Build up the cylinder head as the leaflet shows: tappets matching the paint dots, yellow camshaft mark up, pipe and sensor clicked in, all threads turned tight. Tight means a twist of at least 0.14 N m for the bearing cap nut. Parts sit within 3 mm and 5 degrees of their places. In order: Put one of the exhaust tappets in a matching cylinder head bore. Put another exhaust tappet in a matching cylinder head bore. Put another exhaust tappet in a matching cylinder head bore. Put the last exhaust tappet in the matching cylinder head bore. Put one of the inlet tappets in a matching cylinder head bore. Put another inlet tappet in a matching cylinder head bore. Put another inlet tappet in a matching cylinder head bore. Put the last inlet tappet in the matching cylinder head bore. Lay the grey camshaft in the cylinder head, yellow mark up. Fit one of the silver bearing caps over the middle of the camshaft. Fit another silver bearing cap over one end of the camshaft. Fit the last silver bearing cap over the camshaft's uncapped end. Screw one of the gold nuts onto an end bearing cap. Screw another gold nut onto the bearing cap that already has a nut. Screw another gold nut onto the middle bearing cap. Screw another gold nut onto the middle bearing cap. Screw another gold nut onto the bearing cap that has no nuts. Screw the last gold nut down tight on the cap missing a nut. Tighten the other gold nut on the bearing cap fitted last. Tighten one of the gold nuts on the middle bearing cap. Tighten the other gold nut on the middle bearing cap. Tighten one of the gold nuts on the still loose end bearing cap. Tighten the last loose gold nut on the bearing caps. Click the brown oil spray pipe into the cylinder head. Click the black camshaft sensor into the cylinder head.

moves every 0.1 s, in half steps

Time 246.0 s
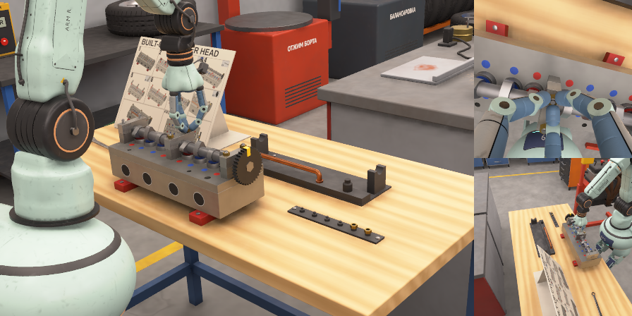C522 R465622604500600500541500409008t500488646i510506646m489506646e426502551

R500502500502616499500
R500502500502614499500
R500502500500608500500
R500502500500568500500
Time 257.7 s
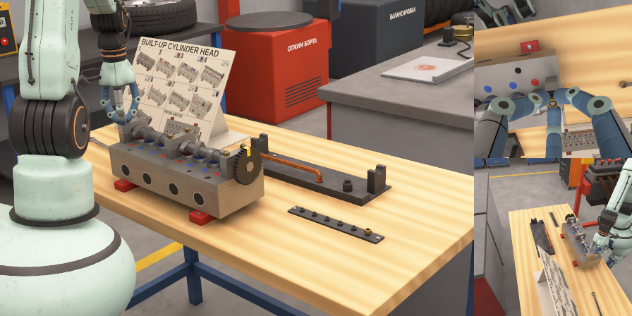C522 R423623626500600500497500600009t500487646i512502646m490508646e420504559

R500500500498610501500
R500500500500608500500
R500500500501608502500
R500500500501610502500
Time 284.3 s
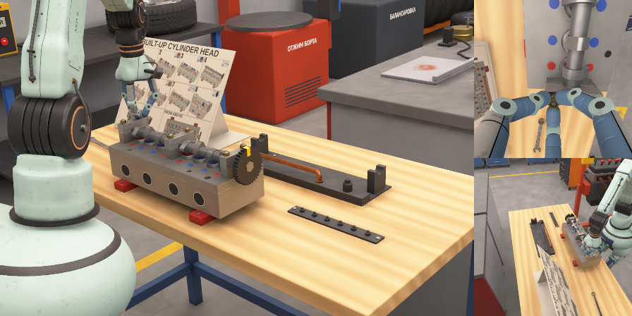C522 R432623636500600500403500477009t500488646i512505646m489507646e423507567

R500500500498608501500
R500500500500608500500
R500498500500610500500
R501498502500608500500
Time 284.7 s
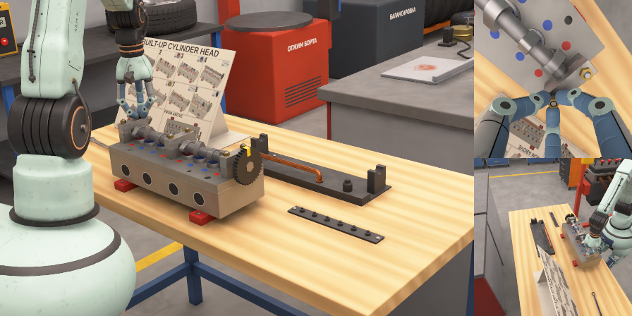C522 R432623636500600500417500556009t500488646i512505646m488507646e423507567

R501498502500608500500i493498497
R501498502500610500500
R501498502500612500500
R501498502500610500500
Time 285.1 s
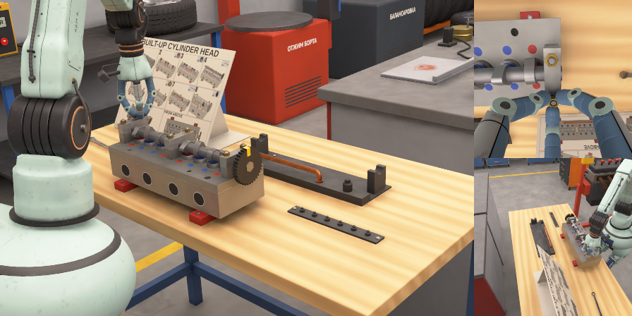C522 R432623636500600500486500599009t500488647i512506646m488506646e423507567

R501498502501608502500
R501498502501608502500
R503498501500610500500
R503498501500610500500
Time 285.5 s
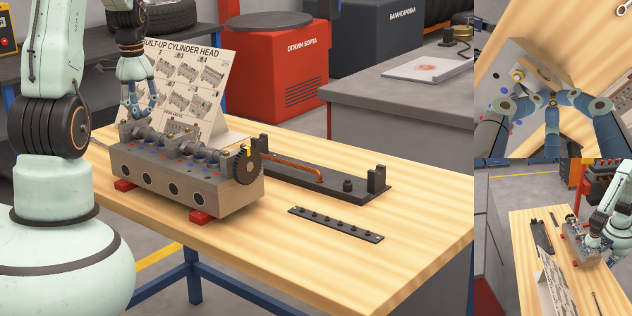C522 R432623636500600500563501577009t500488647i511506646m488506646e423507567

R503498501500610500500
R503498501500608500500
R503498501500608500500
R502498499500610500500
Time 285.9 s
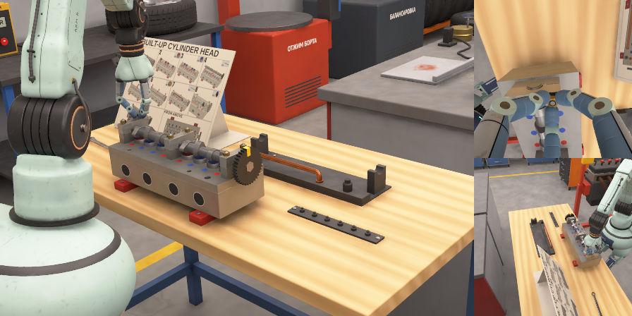C522 R432623636500600500600500505009t500487647i511506646m488505646e423507567

R502498499500608500500
R500498500500610500500
R500498500500610500500i495497497m504499499
R502498499500610500500
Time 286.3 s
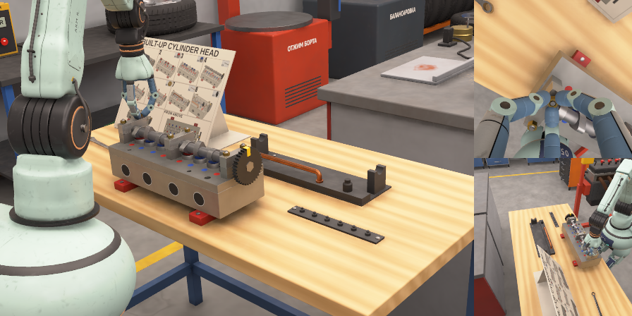C522 R432623636500600500571500429009t500488647i511506646m488506646e423507567

R502498499500608500500
R500498500500600500500
R500500500500564500500
R500500500500522500500t500506497m505497497
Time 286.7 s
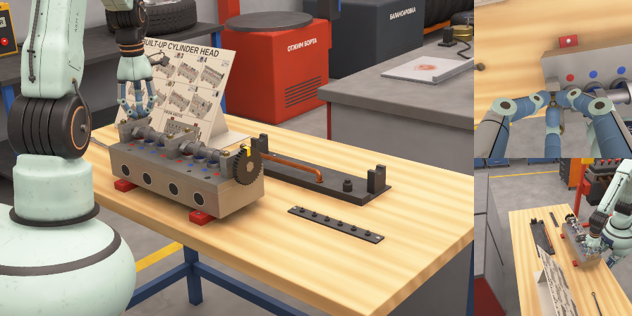C522 R432623636500600500510500401009t500488647i511506646m488507647e423507567

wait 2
Rt500503499i498498499m502498499
Rt500499500i499500500m500500501
Rt500498500i502501500m498501500
Rt500496500i504502500m496502500
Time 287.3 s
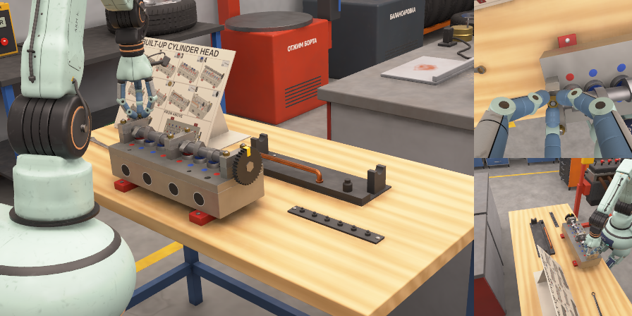C522 R432623636500600500509500400012t500486647i512507646m486507647e423507566

hold
Rt500497500i502501500m498501500
Rt500498500i501501500
hold
R500498500500474500500
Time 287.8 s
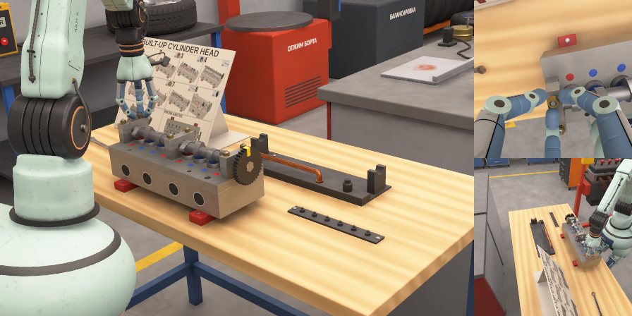C522 R432623636500600500509500400019t500483647i515508646m484509647e423507566

R500498500500426500500
R500498500500394500500
R500498500500386500500
R500500500500384500500i501501500
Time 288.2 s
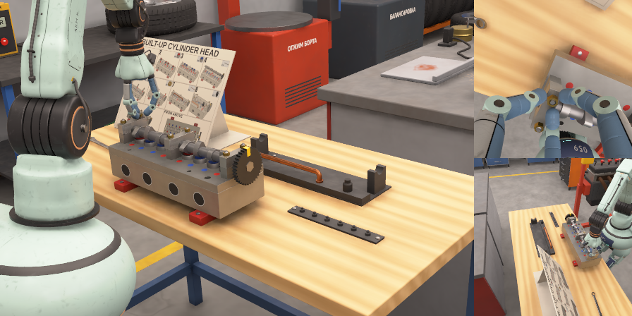C522 R432622636500600500571500430019t500482647i515508646m484509647e423507566

R500500500500384500500
R500500500500384500500
R500500500502384499500
R500500500502382499500
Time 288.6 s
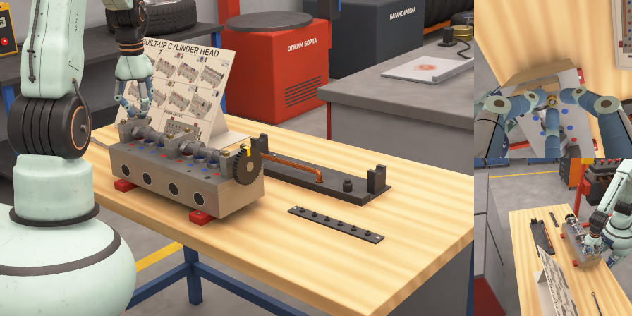C522 R432622636500600500599500511020t500482647i516509646m484509647e423507566

R500500500500384500500
R500500500500384500500
R500500500500384500500
R500500500500382500500
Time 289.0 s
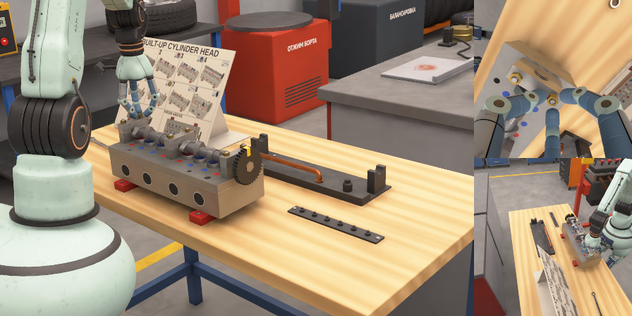C522 R432622636500600500554500584020t500482647i516509646m484509647e423507566

R500500500500384500500
R500500500500382500500
R500500500500382500500
R500500500500382500500
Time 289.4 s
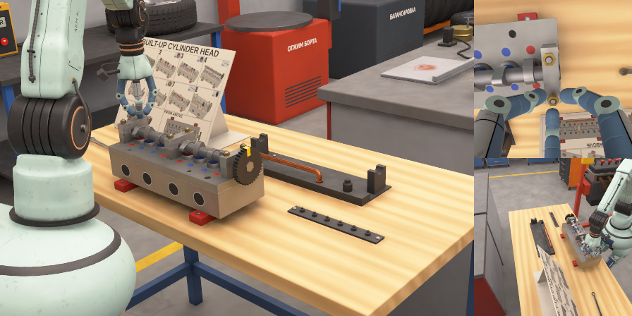C522 R432622636499600500469500595020t500482647i516509646m484509647e423507566

R500500500502384499500
R500500500502386499500
R500500500500384500500
R500500500499384498500
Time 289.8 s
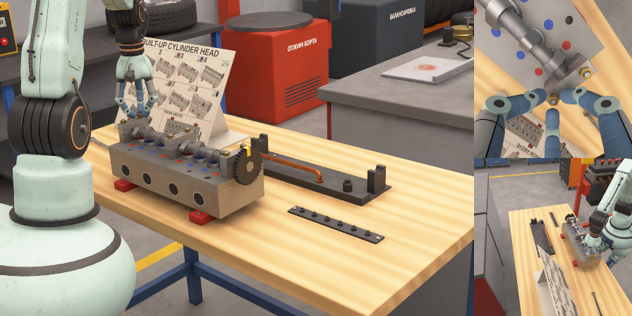C522 R432622636499600500406499535020t500482647i516509646m484509647e423507566

R500500500502384499500
R500500500500384500500
R502500499500384500500
R500500500500410500500
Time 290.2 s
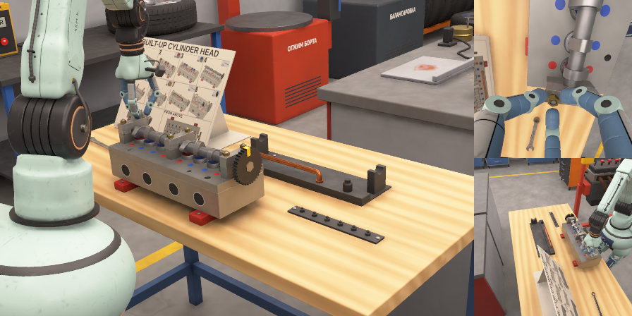C522 R432622636499600500414499450020t500482647i516509646m484509647e423507566

R500500500502456499500
hold
R500500500500500500500
hold
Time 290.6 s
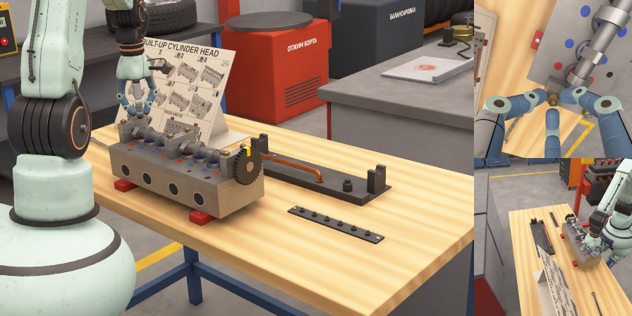C522 R432622636500600500425500434020t500482647i516509646m484509647e423507566

hold
Rt500505500i496498500m505498500
R497502499
Rt500505500i496498500m505498500
R498500501500508500500t500501500i500499500m501499500
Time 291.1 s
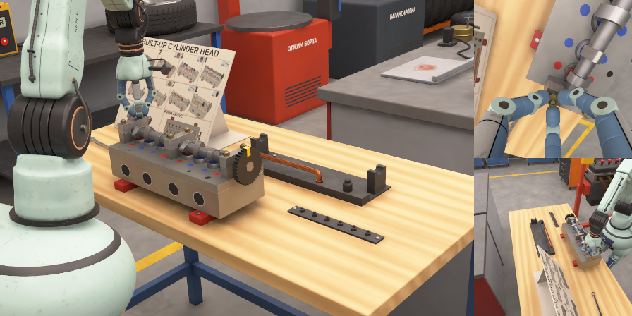C522 R432623636500600500425500434012t500486647i512507646m488507647e423507566

R500500500500550500500t500504498i496498498m505497497
R500500500500594500500
R500500500498614501500t500505498i495498498
R499500498498618501500
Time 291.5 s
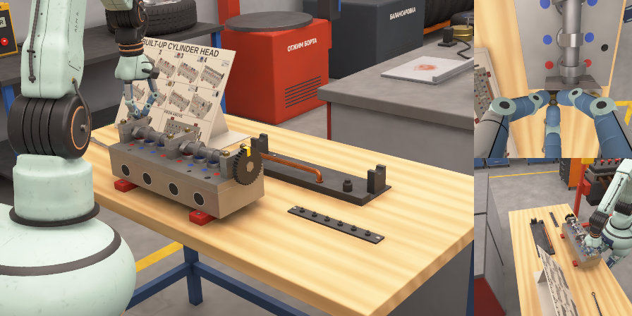C522 R432623636500600500401500487009t500487647i512507646m490506646e423507566

R499500498500618500500
R500500500500616500500
R500500500500618500500
R498500501500618500500
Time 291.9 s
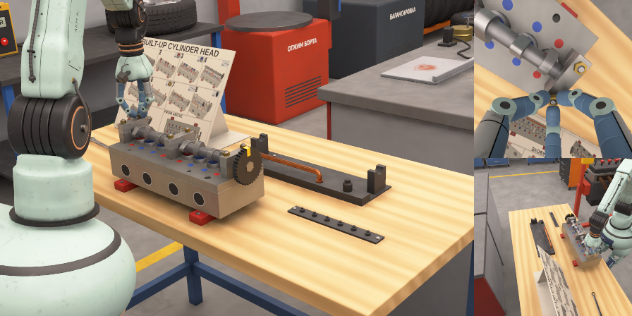C522 R432623636500600500428500570009t500488647i511507646m489506646e423507566

R498500501500616500500
R500500500499616503500
R500500500501618502500
R498500501500620500500
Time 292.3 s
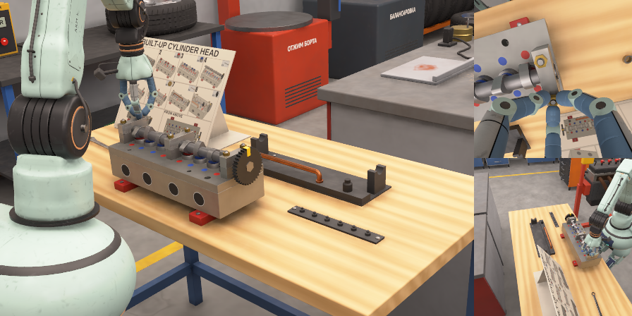C522 R432623636500600500508500600009t500488647i511507646m489506646e423507566

R498500501500618500500
R500500500500616500500i498497499m504497498
R500500500500618500500
R500500500500618500500
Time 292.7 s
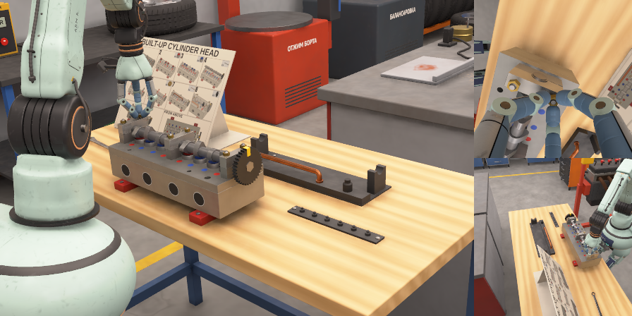C522 R432623636500600500583500556009t500488647i512506646m489507646e423507566

R500500500501618502500
R500500500501618502500
R500500500500616500500i496498498
R500500500498620501500
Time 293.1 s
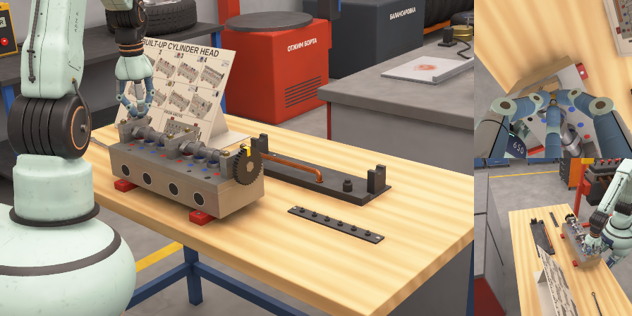C522 R432623636500600500595500470009t500488647i512506646m489506646e423507566

R500500500498618501500
R500500500500618500500
R500500500500616500500
R500500500500610500500
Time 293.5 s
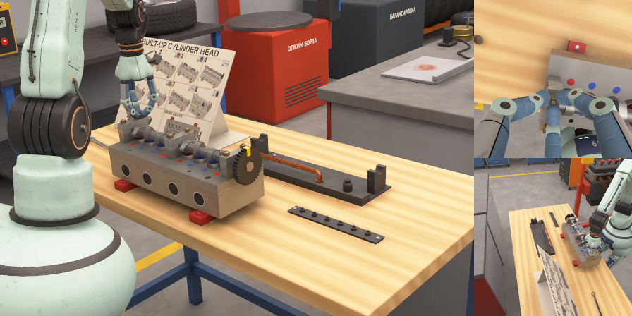C522 R432622636499600500536500407009t500488647i512506646m490506646e423507566

R500500500500568500500
R500500500500524500500
Rm502497499
hold
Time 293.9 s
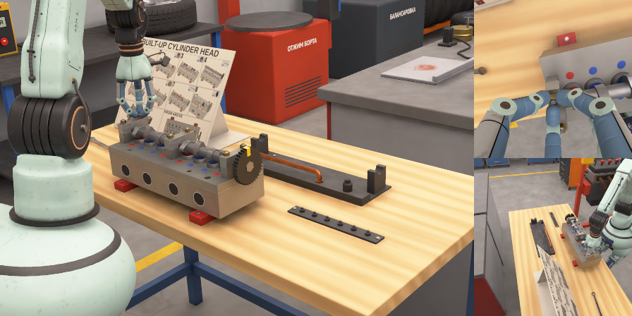C522 R432622636500600500506500400009t500488647i512506646m490506646e423507566

Ri497499498m502498499
Rt500501500i499500500m501499500
Rt500499500i501501500m499501500
Rt500497500i503502500m497502500
Rt500496500i504502500m496502500
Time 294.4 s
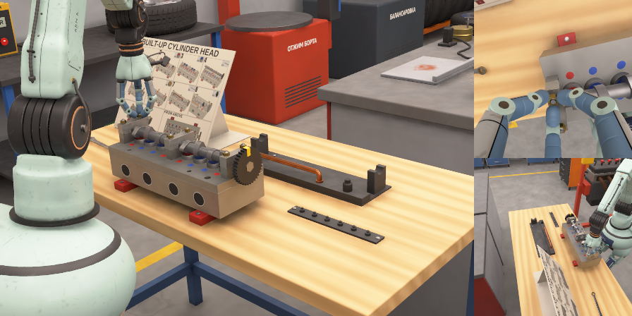C522 R432622636500600500507500400013t500485647i513507646m488507646e423507566

Rm497502500
Rt500497500i501501501
hold
R500500500500492500500
R500500500500450500500
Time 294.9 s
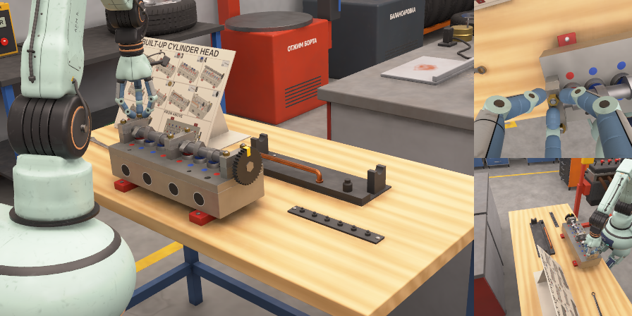C522 R432623636500600500509500400019t500482647i515509647m485509646e423507566

R500500500500408500500
R500500500500388500500
R500500500502384499500i501500500m499500501
R500500500502382499500
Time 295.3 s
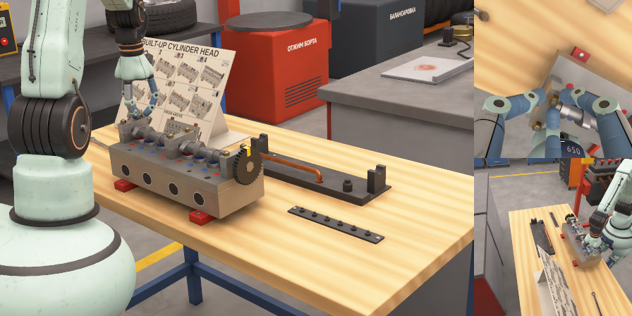C522 R432623636500600500577500436019t500482647i515509647m485509646e423507566

R500500500500384500500m499500500
R500500500500382500500
R500500500500384500500
R500500500500382500500
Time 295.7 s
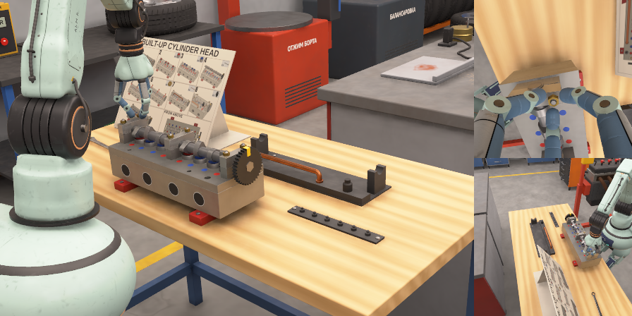C522 R432623636500600500598500520020t500482647i516509647m484509647e423507566

R500500500500384500500
R500500500502384499500
R500500500502386499500
R500500500500384500500
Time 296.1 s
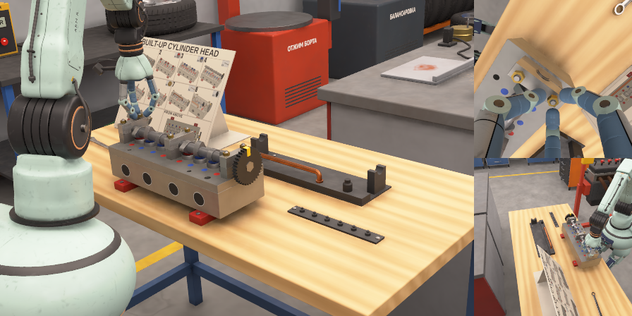C522 R432623636500600500547500588020t500482647i516509647m484509647e423507566

R500500500500382500500
R502500499500384500500
R502500499499384498500
R500500500499384498500
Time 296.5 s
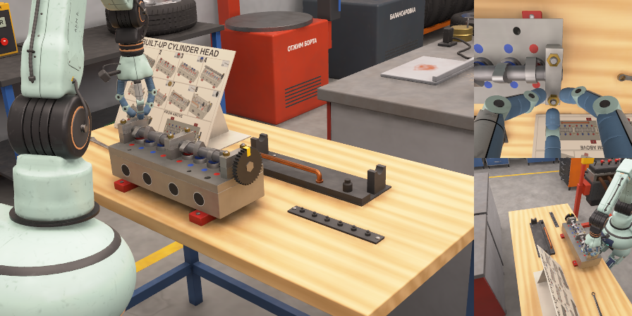C522 R432623635500600500461500592020t500482647i516509647m484509647e423507566

R498500501500384500500
R500500500500382500500
R500500500500382500500
R500500500500384500500
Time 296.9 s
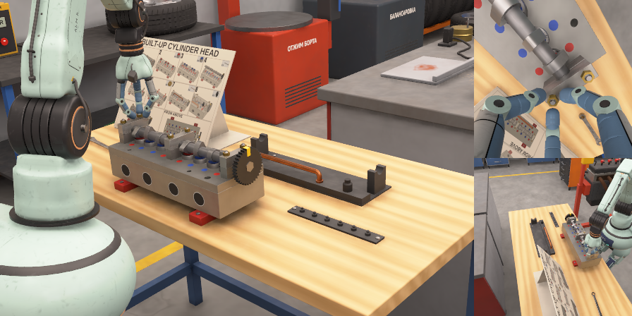C522 R432623635500600500404500527020t500482647i516509647m484509647e423507566

R500500500502382499500
R500500500502384499500
R500500500500392500500
R500500500500432500500
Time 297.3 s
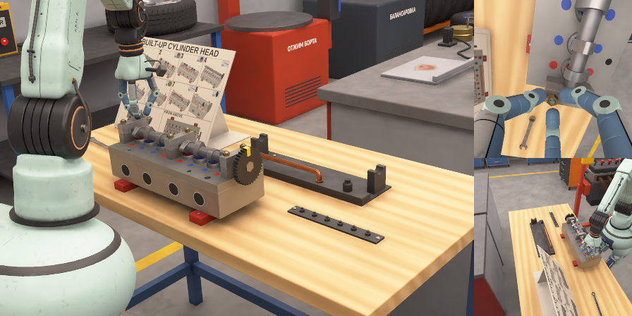C522 R432623636500600500417500444020t500482647i516509647m484509647e423507566

R500500500500476500500
R500500500
hold
Rt500506500i495498500m504498500
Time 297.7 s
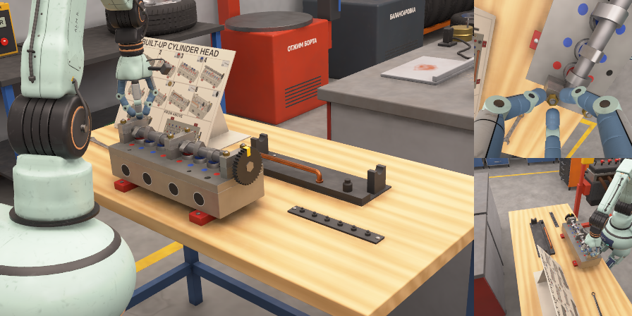C522 R432623636500600500423500436020t500482647i516509647m484509647e423507566

hold
Rt500505500i495497500m504498500
Rt500502499i497499499m502499499
R500500500500508500500t500504497i495497497m504498497
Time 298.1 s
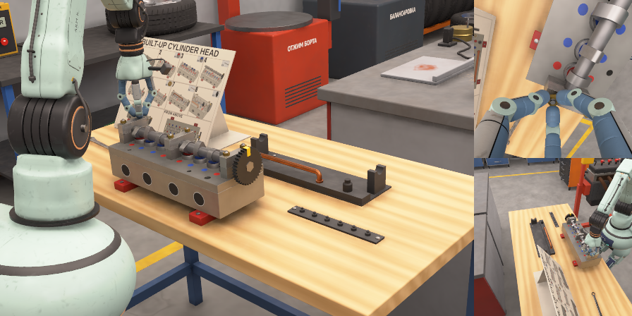C522 R432623636500600500423500437010t500487647i511507647m488507646e423507566

R500500500500550500500i497498497m503499498
R500500500500594500500t500505498i496497498m503498499
R500500500500612500500
R500502500500618500500i495498498m503497499
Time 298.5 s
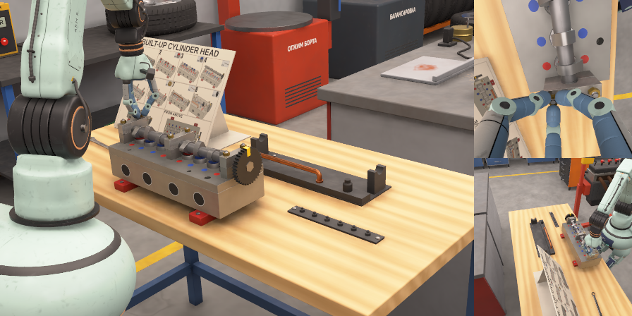C522 R432622636500600500400500500008t500488646i511506646m490507646e423507566

R500502500498616501500
R498502501498616501500
R500502500500616500500
R500502500500618500500
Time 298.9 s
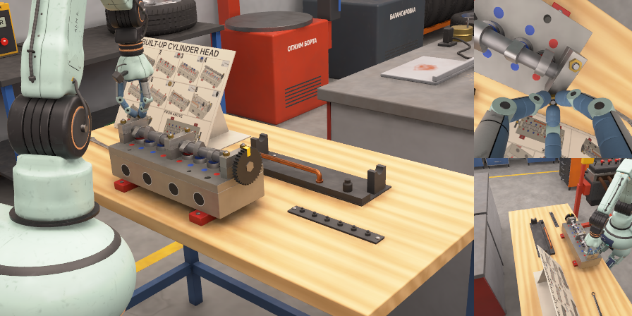C522 R432622636500600500437500578008t500488646i510506646m490506646e423507566

R500502500500616500500
R500502500500618500500
R500502500501616502500
R500502500501616502500
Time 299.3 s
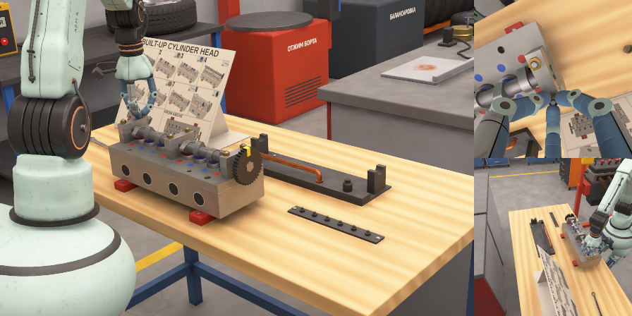C522 R432622636500600500522500598008t500488646i510506646m490506646e423507566

R500500500500616500500
R500500500498616501500
R500502500498618501500
R500502500500614500500
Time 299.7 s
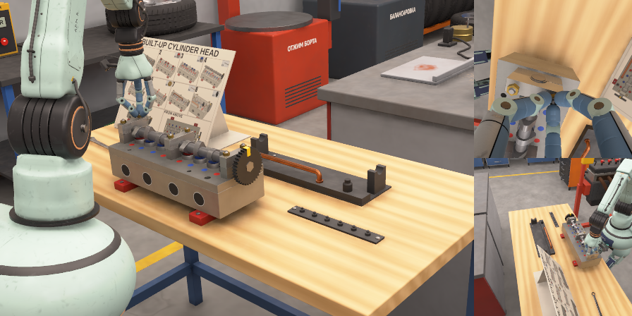C522 R432622636500600499589500545006t500489646i509505645m490506646e423507566

R500502500500616500500
R500504500500618500500
R500504500500618500500
R500504500500616500500
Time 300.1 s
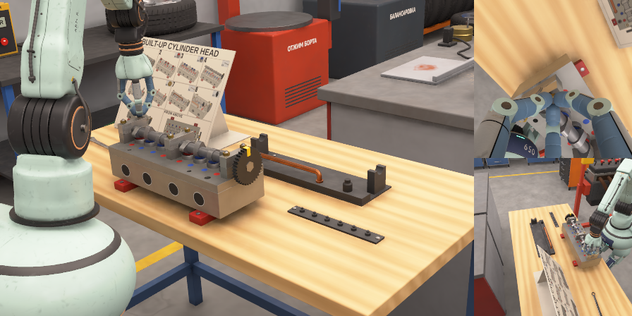C522 R432622636500600500591500459004t500491645i509504645m491505645e423507566

R500504500500616500500
R500504500500616500500
R500504500500618500500
R500504500498608501500
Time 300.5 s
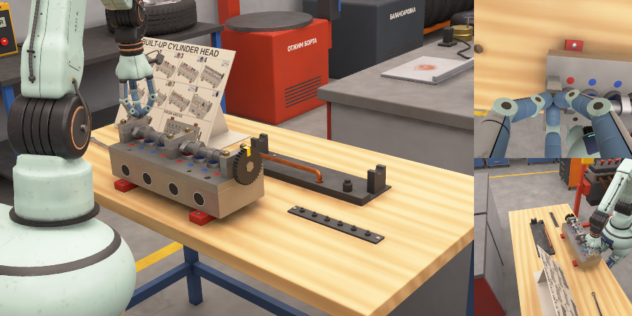C522 R432622636500600500526500403003t500491645i509504645m491505645e423507566

R500504500498568501500
R500504500500524500500
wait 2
R500500500500500500500
hold
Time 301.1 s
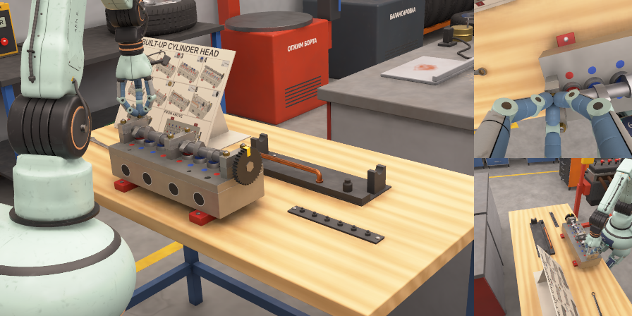C522 R432622636500600500506500400002t500491645i508504645m491505645e423507566

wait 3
Rt500499500i499500500m500501500
Rt500494501i504503501m496503501
Rt500491502i507505502m493505502
Rt500491502i508505502m493504502
Ri506503501
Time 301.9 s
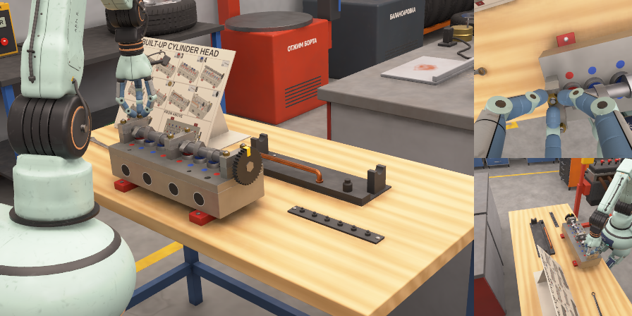C522 R432622636500600500506500400017t500483647i514508647m486508646e423507566

Rt500498500i503501500
hold
hold
R500484500500498500500
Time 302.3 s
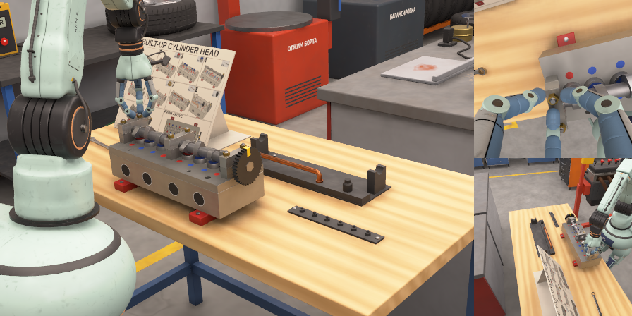C522 R432622636500600500506500400022t500481647i517509647m484509647e423507566

R500464500
R499454498
R499458498
R500472500
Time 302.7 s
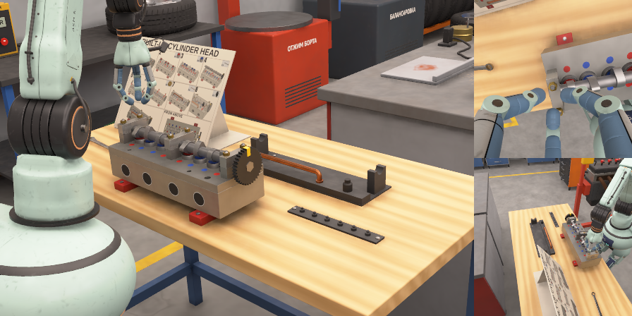C522 R432613636500600500507500400022t500481647i517509647m484509647e422505561

hold
hold
hold
Rt500494502i505503502m494503502
Rt500475506i521513506m478513506
